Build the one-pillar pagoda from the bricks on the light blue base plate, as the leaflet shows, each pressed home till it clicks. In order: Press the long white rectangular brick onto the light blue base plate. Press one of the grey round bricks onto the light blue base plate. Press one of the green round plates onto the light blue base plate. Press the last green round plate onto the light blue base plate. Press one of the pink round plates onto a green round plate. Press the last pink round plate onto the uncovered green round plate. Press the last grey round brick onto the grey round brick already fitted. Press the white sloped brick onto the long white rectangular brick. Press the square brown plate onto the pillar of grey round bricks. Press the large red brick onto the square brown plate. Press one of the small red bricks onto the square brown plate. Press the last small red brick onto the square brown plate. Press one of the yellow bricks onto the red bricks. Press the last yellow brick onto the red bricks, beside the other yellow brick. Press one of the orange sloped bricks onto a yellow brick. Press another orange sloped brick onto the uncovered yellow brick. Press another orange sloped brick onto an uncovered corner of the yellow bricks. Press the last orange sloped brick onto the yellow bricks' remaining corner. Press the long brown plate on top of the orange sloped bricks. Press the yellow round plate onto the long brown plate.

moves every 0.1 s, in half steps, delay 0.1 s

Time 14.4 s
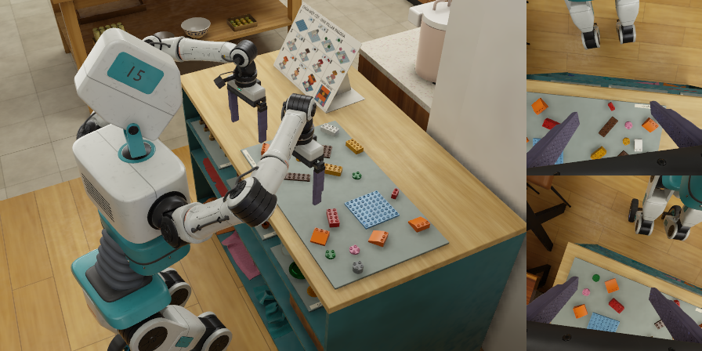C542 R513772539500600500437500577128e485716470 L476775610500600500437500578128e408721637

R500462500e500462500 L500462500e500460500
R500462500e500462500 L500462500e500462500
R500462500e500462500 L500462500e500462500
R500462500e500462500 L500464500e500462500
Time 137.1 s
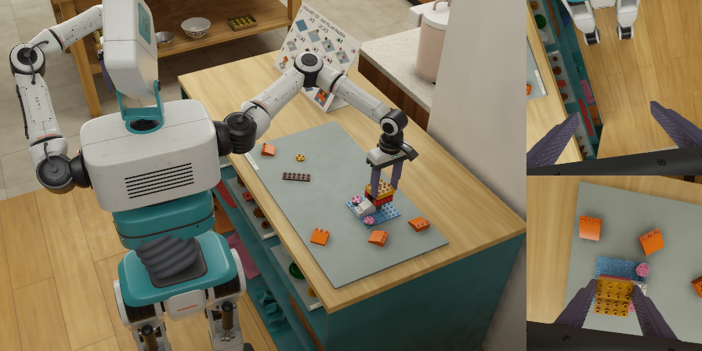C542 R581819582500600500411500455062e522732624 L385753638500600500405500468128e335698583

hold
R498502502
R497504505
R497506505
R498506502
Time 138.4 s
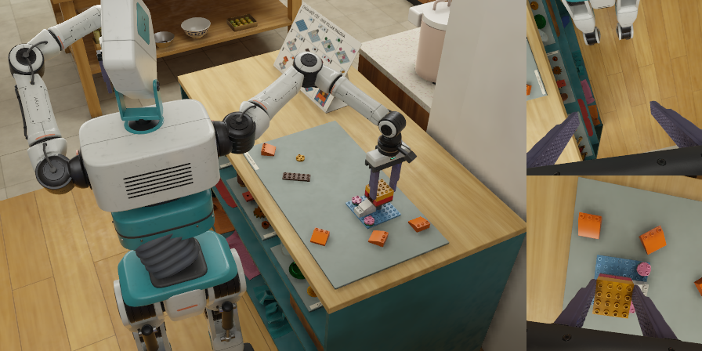C542 R580821583500600500411500455062e521733624 L385754638500600500405500468128e335698583

R500510500
R500502500500500500511
R500500500
hold
hold
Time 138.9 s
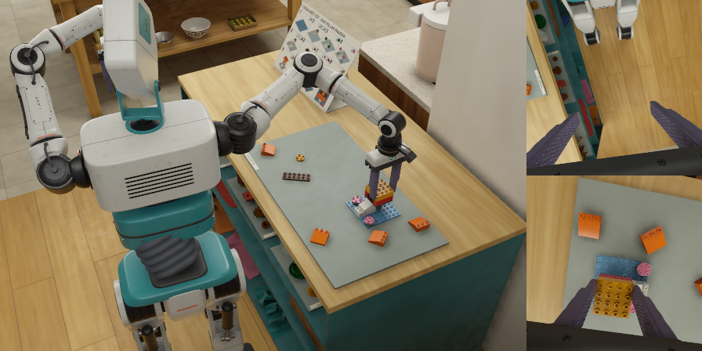C542 R580821583500600500411500455062e521733624 L385753638500600500405500468128e335698583

hold
hold
R500496500
R498478500
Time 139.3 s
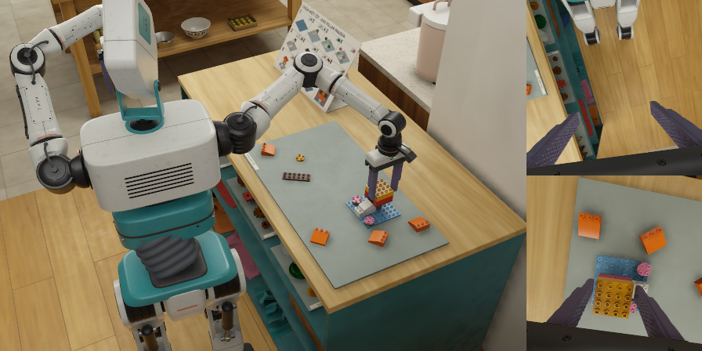C542 R580821583500600500411500455073e521733624 L385753638500600500405500468128e335698583

R493462506500498500488
R474458524500492500500
R452464543500486500500e442484537
R434484555500480500500e429490542
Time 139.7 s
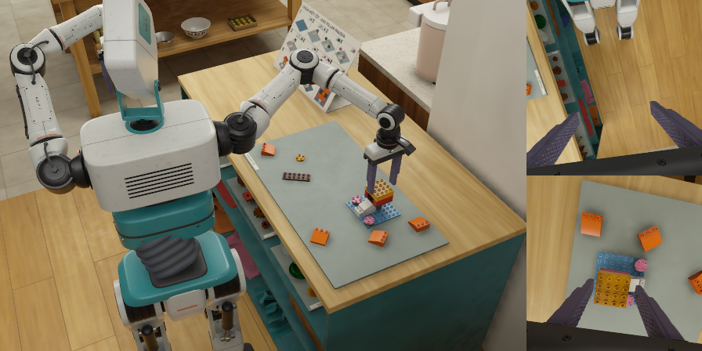C542 R576814586501600500413500451067e513729629 L385753638500600500405500468128e335698583

R423506563500478502500
R422518568500476502500
R422518566500476502500
R422518566500478502500
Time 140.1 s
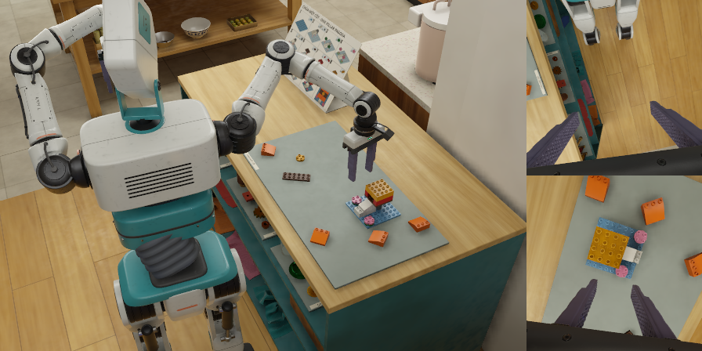C542 R562814599501600500421501439061e499728636 L385753638500600500405500468128e335698583

R422518566500478500500
R422518566500476500500
R422518566500476502500
R422518566500478502500
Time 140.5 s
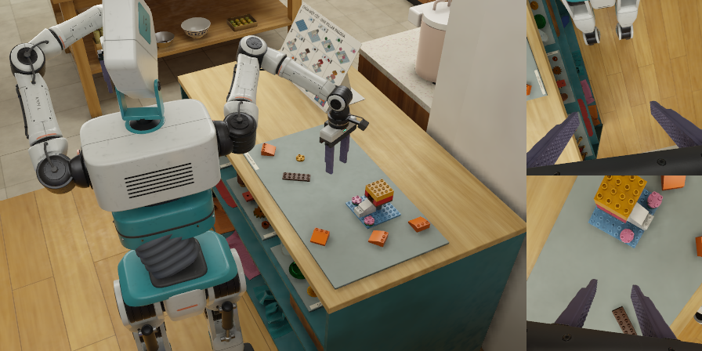C542 R544818613501600500434501425061e477727640 L385753638500600500405500468128e335698583

R422518566500478502500
R422518566500478500500
R422518568500478500500
R422518568500476502500
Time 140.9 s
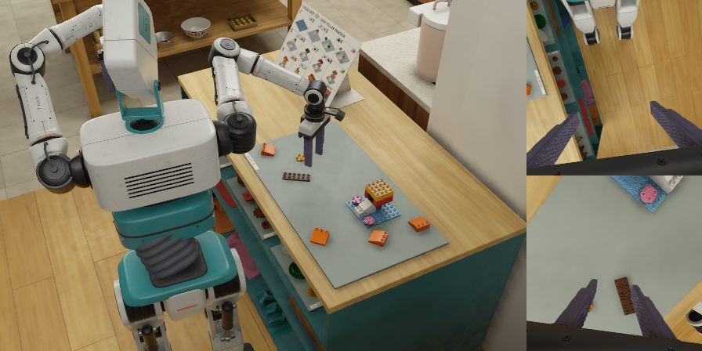C542 R527822628501600500447501415061e457728639 L385753638500600500405500468128e335698583

R422518566500476502500
R422518566500478502500
R422516566500478500500
R426516565500478500500
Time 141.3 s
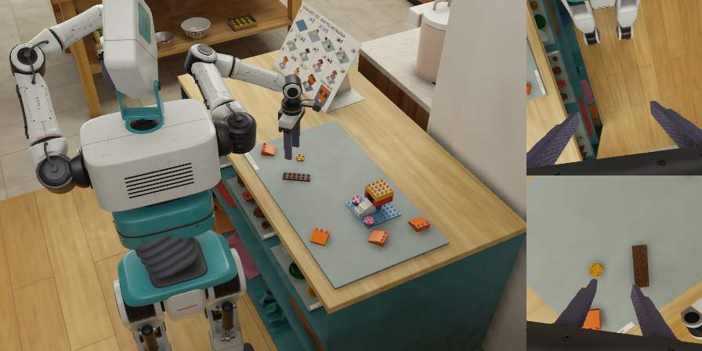C542 R507827645500600500466500406061e436731632 L385753638500600500405500468128e335698583

R429516560500478502500
R439514552502482502500
R451512541502486502500
R465508530500490502500e492494493
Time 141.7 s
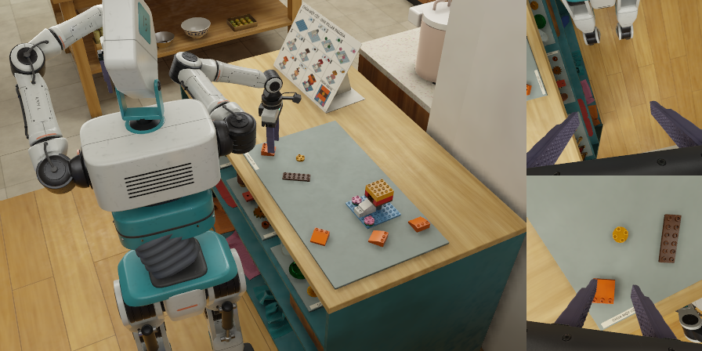C542 R492830657500600500480500402061e429733628 L385753638500600500405500468128e335698583

R477504519500492500500e502486498
R490502510
R497500503
hold
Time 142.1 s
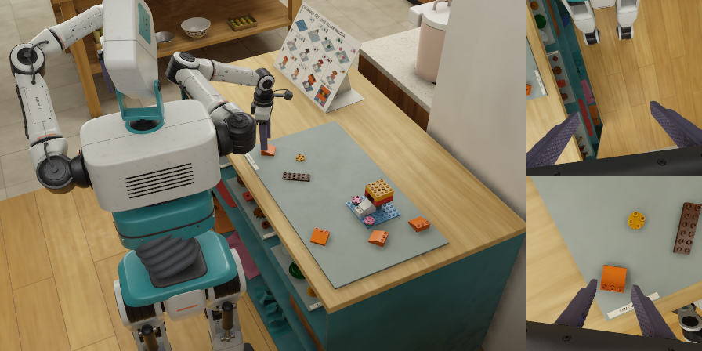C542 R488831661501600500485500401061e428732627 L385753638500600500405500468128e335698583

R500500500
R500502500
R502514502
R502526502
R502530502
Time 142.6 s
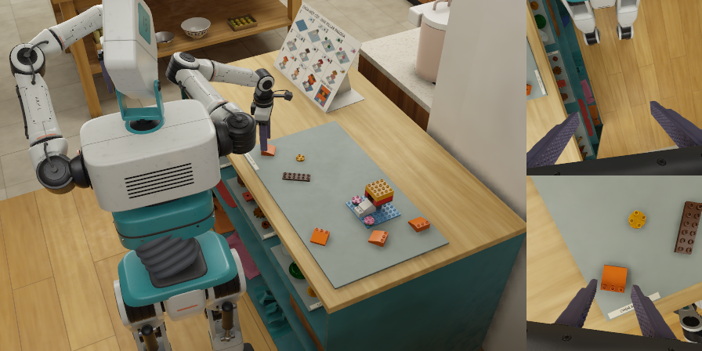C542 R488833661500600500485500401061e429734628 L385753638500600500405500468128e335698583

R503528503
R500522502
R500516500
R500508502
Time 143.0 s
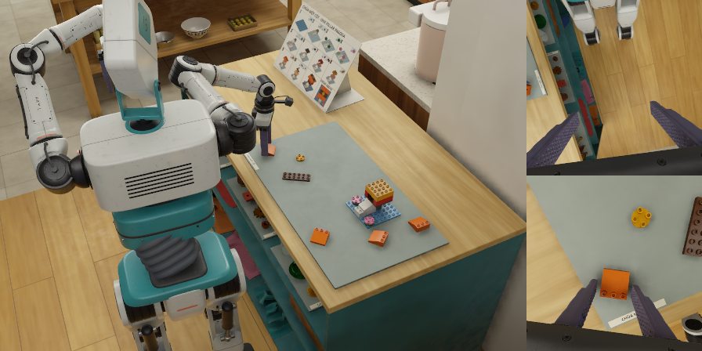C542 R488839661500600500485500401061e430737629 L385753638500600500405500468128e335698583

hold
R500500500
R500500500500500500460
R500500500500500500460
R500500500500500500460
hold
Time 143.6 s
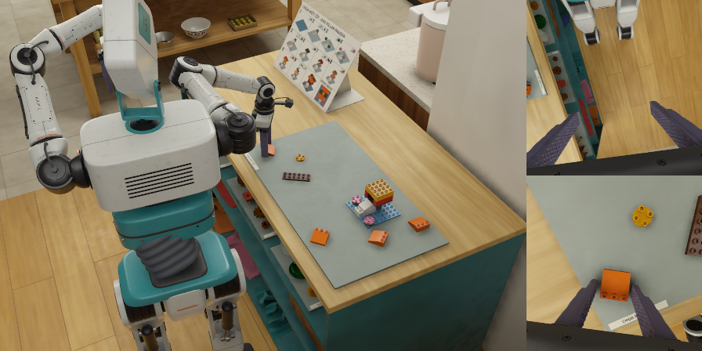C542 R488840662500600500485500401061e430737629 L385753638500600500405500468128e335698583

R500500500500500500460
R500500500500500500490
R502498498500500500490
R510486492500498500490
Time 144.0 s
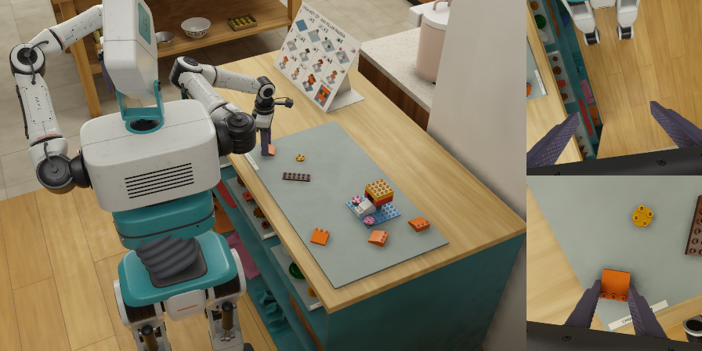C542 R488840661500600500485500401046e430737629 L385753638500600500405500468128e335698583

R525474482500494500500
R547472463500490500500
R567476449500488500500
R578476443500486502500
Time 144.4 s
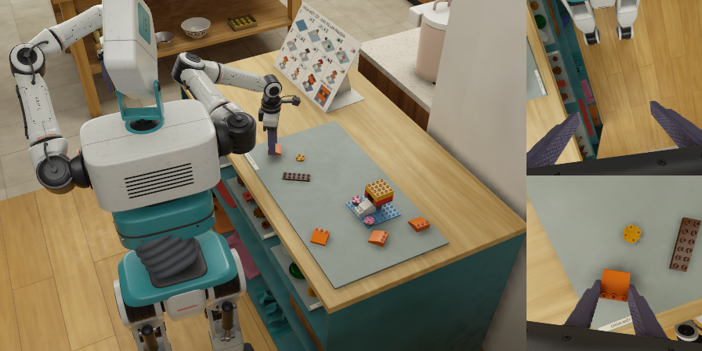C542 R498834654500600501492501400046e435733631 L385753638500600500405500468128e335698583

R583476439498484500500
R585476437498484498500e565482525
R582476436500484498500
R583476438500482500500
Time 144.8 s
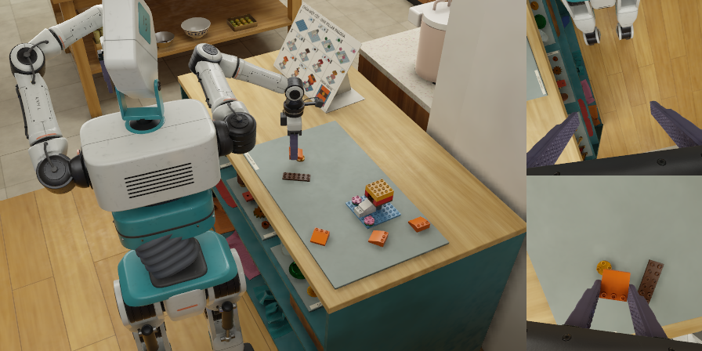C542 R515829642500600500502500400046e445730636 L385753638500600500405500468128e335698583

R585476437500482500500
R585476437500484498500
R583474438500484498500
R583474438498484500500
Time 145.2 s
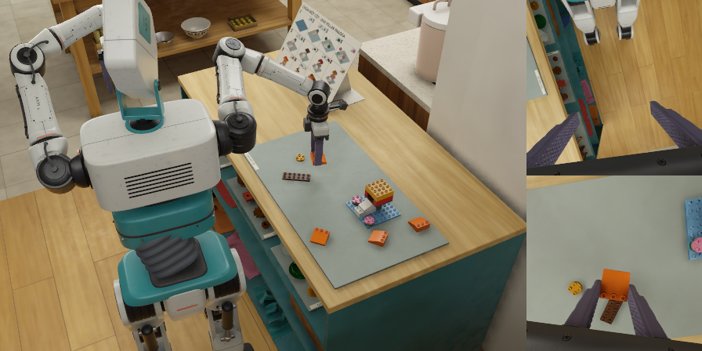C542 R536823626500600501517501402046e468727640 L385753638500600500405500468128e335698583

R585476437498484500500
R585476439500484498500
R583476439502484498500
R583476438500484498500
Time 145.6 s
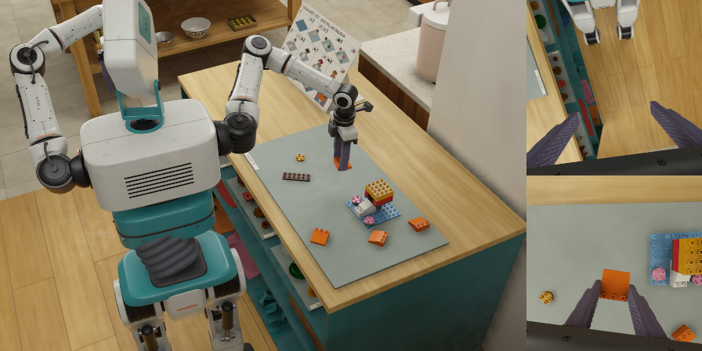C542 R555817612500600500530501404046e489726638 L385753638500600500405500468128e335698583

R585476437500484498500
R581476440500484500500
R576480443500484500500
R563490452500488498500
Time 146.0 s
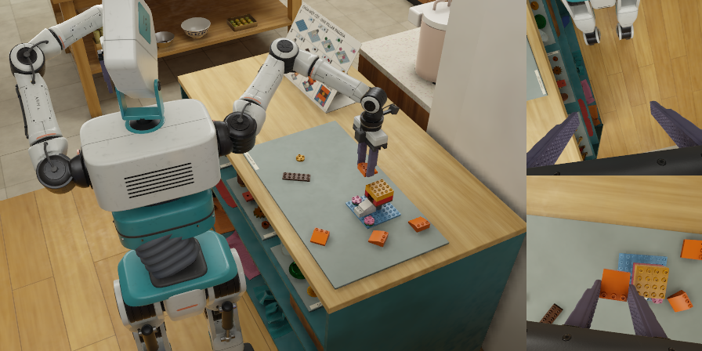C542 R571813600499600500540500408046e504726633 L385753638500600500405500468128e335698583

R548500465500492498500
R527512482
R509522494500498498500
R500516500
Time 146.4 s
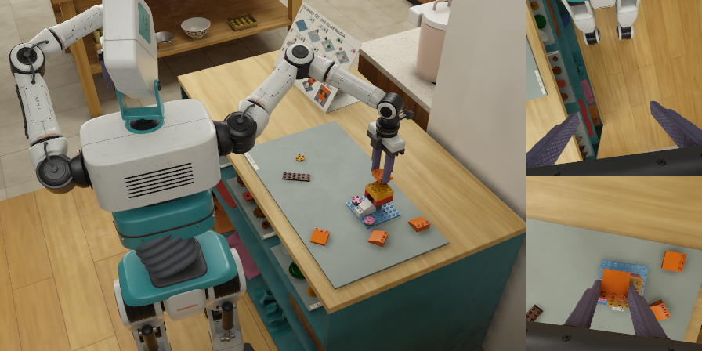C542 R579815593500600500545500411046e515728627 L385753638500600500405500468128e335698583

hold
hold
hold
R500504502
R500510502
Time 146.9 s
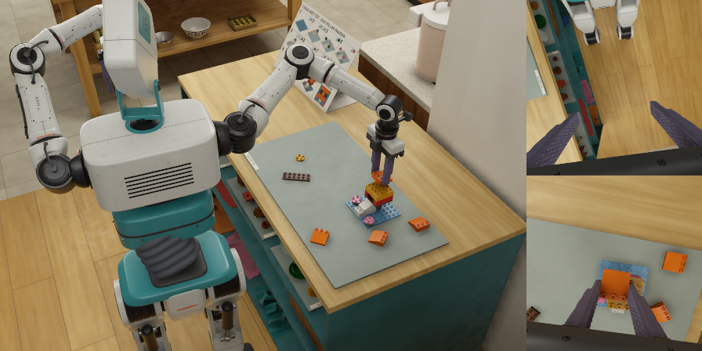C542 R579815593500600500545500411046e515728628 L385753638500600500405500468128e335698583

R500512500
R500510500
R500514498502500502500
R500518498
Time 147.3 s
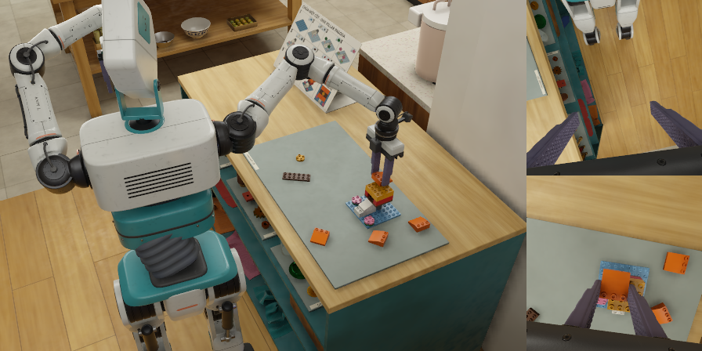C542 R579816594501600500546500411046e516728627 L385753638500600500405500468128e335698583

R500520500
hold
hold
R500512500500500502500
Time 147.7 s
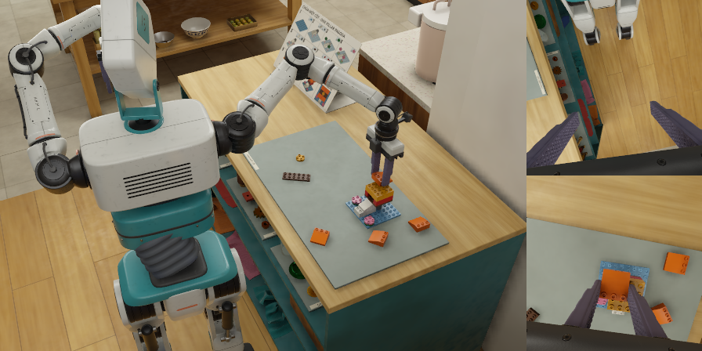C542 R579816594501600500546500411046e516728627 L385754638500600500405500468128e335698583

R500504500
R500500498
R500496498500500500500
hold
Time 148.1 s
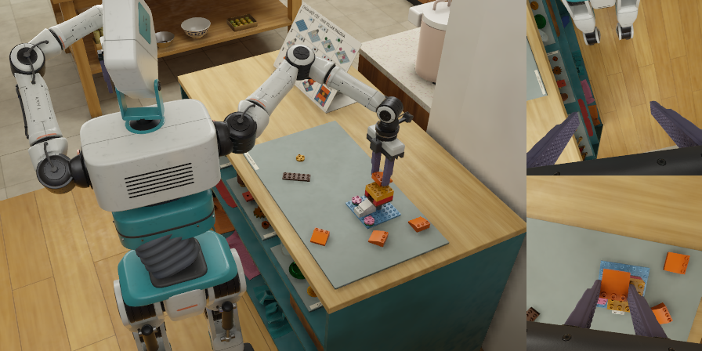C542 R579816593500600500546500411046e516728627 L385753638500600500405500468128e335698583

hold
hold
R500502502
R500504502
R500508500
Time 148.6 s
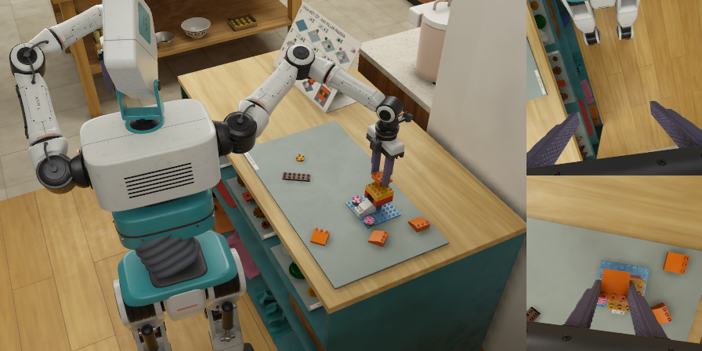C542 R579816594500600500546500411046e515728627 L385753638500600500405500468128e335698583

R500510500
R500514500
R500518500500500502500
hold
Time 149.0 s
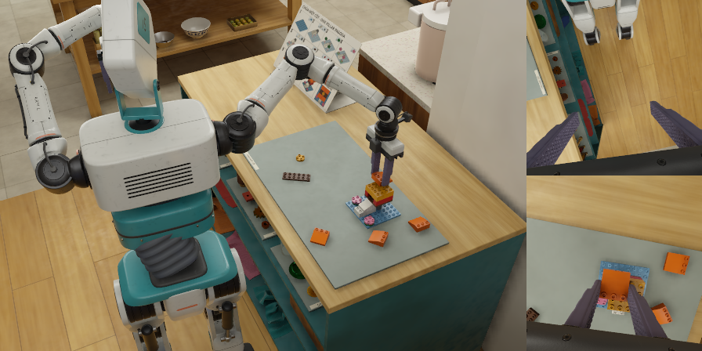C542 R579816594501600500546500411046e515728627 L385753638500600500405500468128e335698583

R500520500
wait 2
R500510500
R500504500
R500498500
